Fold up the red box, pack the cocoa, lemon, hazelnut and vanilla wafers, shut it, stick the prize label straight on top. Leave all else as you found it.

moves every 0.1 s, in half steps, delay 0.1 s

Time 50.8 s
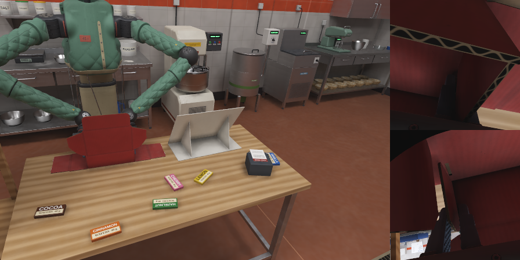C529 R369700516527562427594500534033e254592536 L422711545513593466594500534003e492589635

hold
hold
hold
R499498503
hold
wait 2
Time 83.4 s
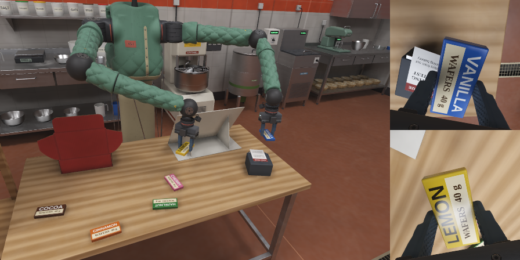C529 R491674516497600492591499458049e369577519 L602670550502600491599500515049e598561673

R400424542503486501500 L387438494500496500500e496486476
R400420541501488502500 L385436495501496502500e496482474
R401424540501488502500 L387438496501496502500e494482468
R403428539503486501500 L391442495e494484462
R396430537502486499500 L388438492500496500500e493478458
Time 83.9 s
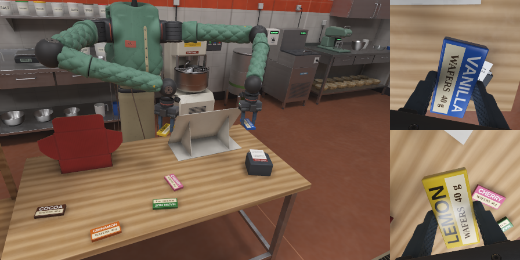C529 R466655527498600492595499470049e342564517 L572654549502600491598500518049e598556671

R395438534500488500500 L391440493500496500500e491476452
R384454533501488502500 L387442496501496502500e490484451
R385456526501486502500 L389438496501496502500e486476444
R378470524501486502500 L384446499e484476438
R372482520501488502500 L380454500500496500500e483482434
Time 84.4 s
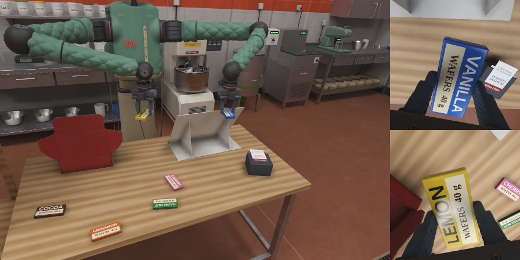C529 R437642535499600492598499482049e312555522 L542639547502600491598500522049e595549660

R373484517500488500500 L379462503500496500500e479478427
R373488517500486500500 L377474508500496500500e475482422
R375486517500486500500 L376484512e472486419
R376486519501488502500 L375490515501496502500e468488414
R378490518501488502500 L378496518501496502500e463488411
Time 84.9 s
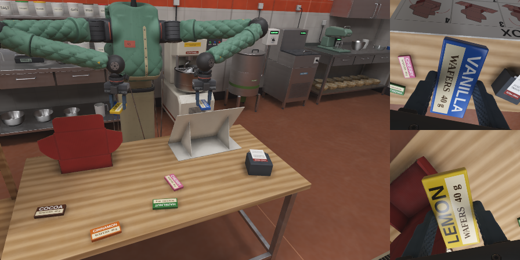C529 R403638540500600491600499495049e277554538 L509631549503600491597500525049e589543643

R377488516501488502500 L378498518500496500500
R373488517500488500500 L375498517500496500500
R376490519500488500500 L375496517e447496399
R376498514501486502500 L373496517501498502500e437492396
R387514507501484502500 L378498518501496502500e432494398
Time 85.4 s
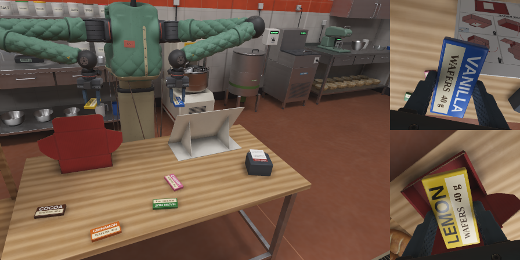C529 R369636544501600492600499506049e243558568 L476631553503600491596499529049e576540618

R411548491500484500500 L380500518501496502500e425498398
R441578475498484501500 L385498516500496500500e423500403
R475600462499484503500 L397498514e421500412
R502608455498486501500 L413498511501498502500e433502429
R515612455498486501500 L438498509499498503500
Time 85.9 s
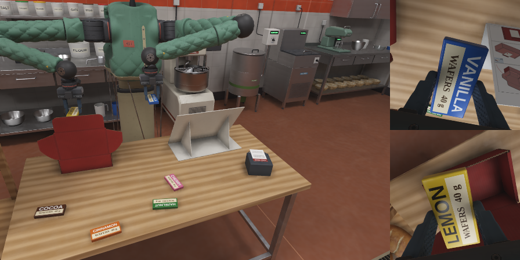C529 R352656538502600492598500522049e237565576 L444631557504600492595499532049e556538594

R516604459498486501500 L465498509
R514596464498488501500e546520441 L484496509
R512576471497492499500
R510554480499494498500 L500496506
R507532489500496500500
